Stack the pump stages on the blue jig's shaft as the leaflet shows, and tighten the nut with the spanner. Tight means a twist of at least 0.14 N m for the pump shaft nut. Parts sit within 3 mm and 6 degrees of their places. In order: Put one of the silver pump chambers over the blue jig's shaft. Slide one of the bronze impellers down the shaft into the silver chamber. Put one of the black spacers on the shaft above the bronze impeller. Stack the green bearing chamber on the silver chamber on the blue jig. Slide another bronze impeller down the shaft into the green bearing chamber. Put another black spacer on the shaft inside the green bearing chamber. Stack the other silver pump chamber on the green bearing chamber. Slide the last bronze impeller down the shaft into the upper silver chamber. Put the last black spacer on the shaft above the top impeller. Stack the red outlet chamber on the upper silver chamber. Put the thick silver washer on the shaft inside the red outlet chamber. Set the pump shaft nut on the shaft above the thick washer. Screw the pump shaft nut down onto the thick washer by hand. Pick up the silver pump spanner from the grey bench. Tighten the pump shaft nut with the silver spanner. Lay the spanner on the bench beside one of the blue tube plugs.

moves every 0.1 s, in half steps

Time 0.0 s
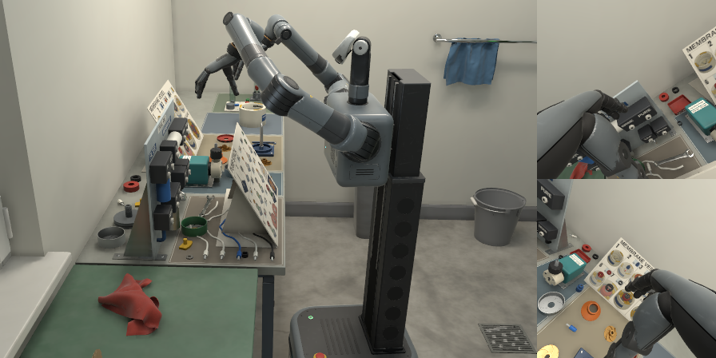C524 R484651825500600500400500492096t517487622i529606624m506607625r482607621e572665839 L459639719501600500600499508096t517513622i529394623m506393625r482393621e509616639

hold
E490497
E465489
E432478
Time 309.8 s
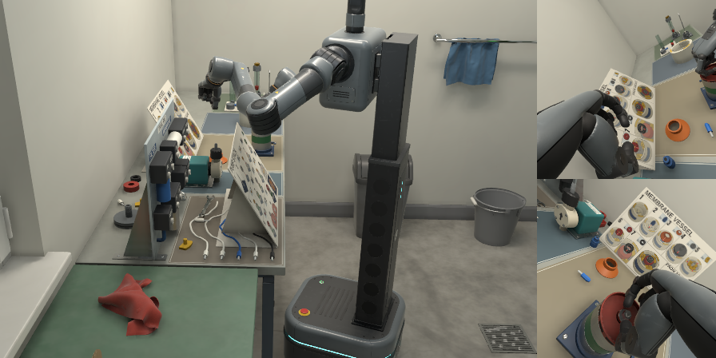C524 R494707846498600499401498484010t517528607i526564609m506544568r487542560e591625892 L448670780493599513545514412011t517473608i526434610m506457575r487460566e497642671

R496498501499448503500m500500505r500499505
R498498501498454501500m500499504r500499505
R498498501500454500500m500500503
R497500503500454500500
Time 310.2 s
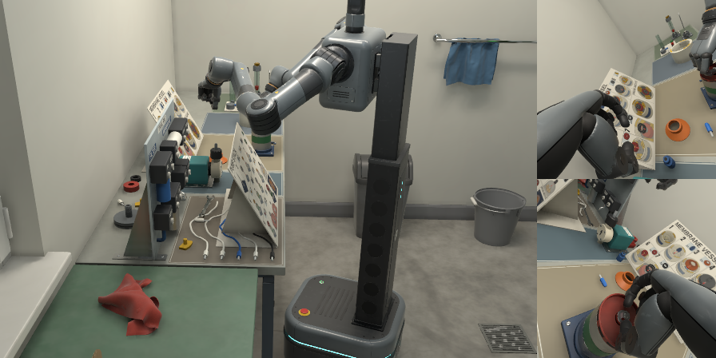C524 R493707846498600497419497442009t517528607i526564609m506544574r487540566e584615893 L448670780493599513545514412011t517473608i526434610m506457575r487460566e497642671

R498500501499452498500m500500501e463488498
R499498498499452498500e482520498
R502500495499452498500e487534498
R503500497498450501500e484536497
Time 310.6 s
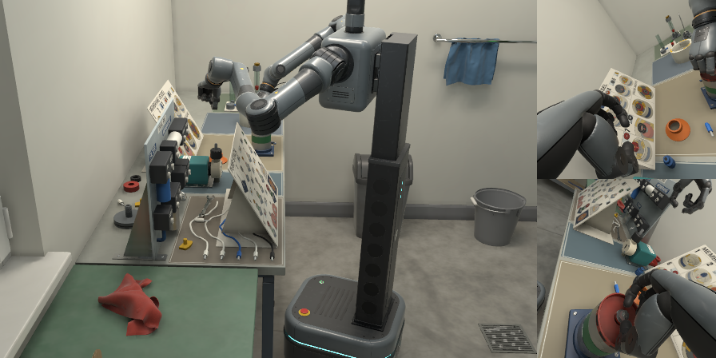C524 R493707846499600497444497417009t517528607i526564609m506544575r487540567e578616893 L448670780493599513545514412011t517473608i526434610m506457575r487460566e497642671

R501500497498432501500
R499500498500406500500
R499500496500390500500
R499502496500384500500e406532467
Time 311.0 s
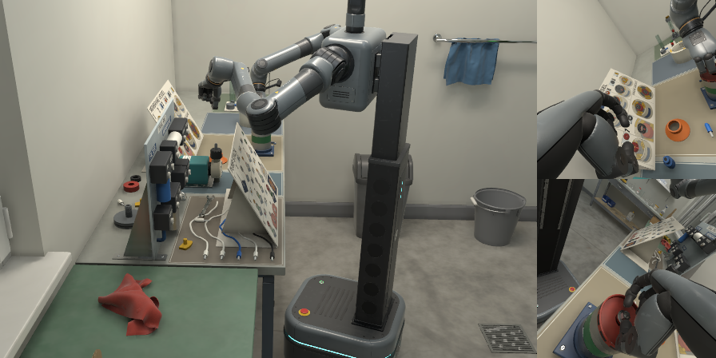C524 R494707846500600496495496400010t517528607i526564609m506544575r487540567e567625890 L448670780493599513545514412011t517473608i526434610m506457575r487460566e497642671

R501500497500384500500
R504500499502384499500e411514457
R504502499502384499500e419502456
R503500501502384499500e431496458
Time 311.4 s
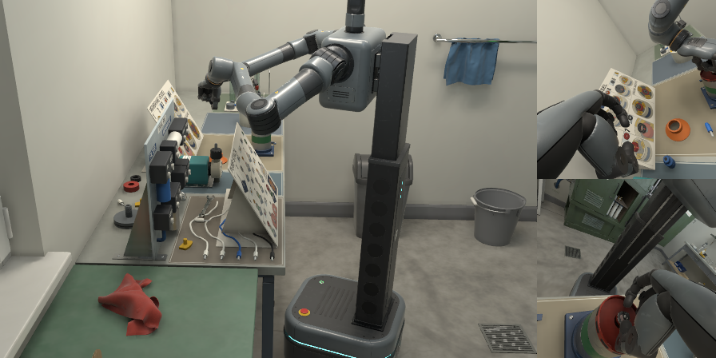C524 R494707845503600497580496440010t517528607i526564609m506544575r487540567e548628881 L448670780493599512545514412011t517473608i526434610m506457575r487460566e497642671

R501500502503386501500
R501500502503386501500e461490473
R501500502503406501500
R501500502503438501500e479476488
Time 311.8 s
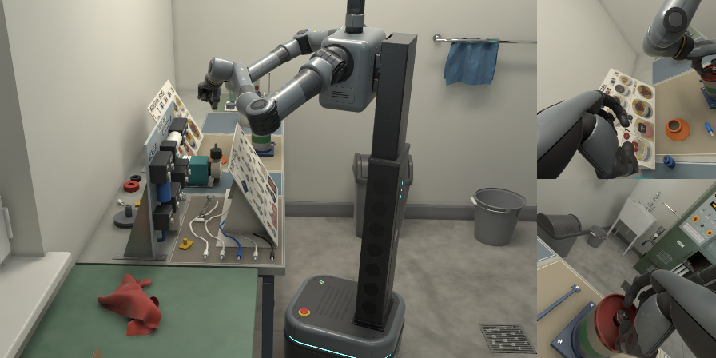C524 R494707845504600500599496509010t517528607i526564609m506544575r487540567e539627875 L448670780494599513545514412011t517473608i526434610m506457575r487460566e497643671

R501502502503468501500e485472493
R499500503
R500500500500498500500
R500500500
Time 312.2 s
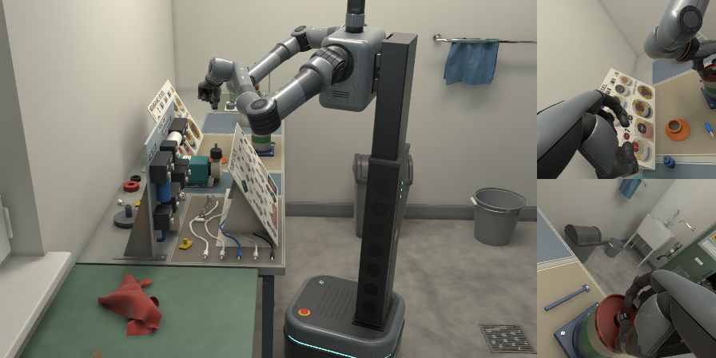C524 R494707846504600502595496530010t517528607i526564609m506544575r487540567e537623874 L448670780493599513545514412011t517473608i526434610m506457575r487460566e497642671

Rt500501500i500499500
Rt500504500i499495500
hold
Rt500504500i499495500
Ri499495500
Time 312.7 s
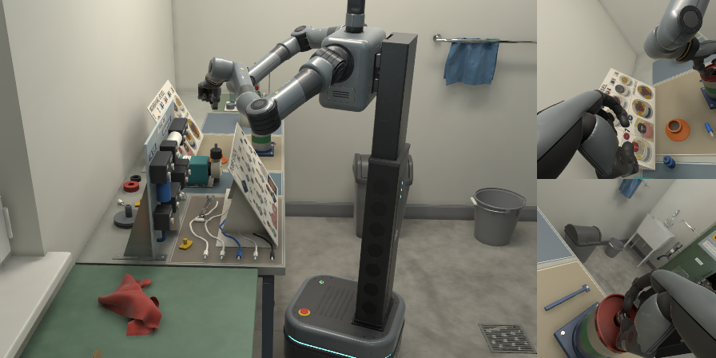C524 R494707846504600502595496530003t517532607i525559609m506544575r487540567e538623874 L448670780493599513545514412011t517473608i526434610m506457575r487460566e497642671

Ri499495500
Rt500502500i499495500
Rt500499500i500499499
Rt501502499i500497498m500500499r500500499
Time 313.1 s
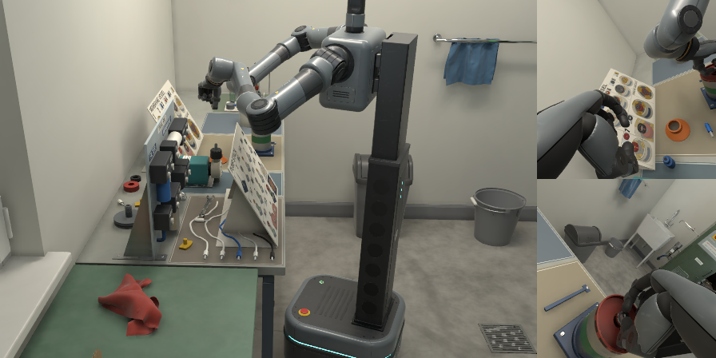C524 R494707846504600502595496530001t517532607i525556609m506544575r487540567e538623874 L448670780493599513545514412011t517473608i526434610m506457575r487460566e497642671

Ri500497497m500500497r500500497
Rt501504499i500495498
R500500500500516500500m500500497r500500497
R500500500501538502500m500500497r500500497
R498500501501566502500m500500497
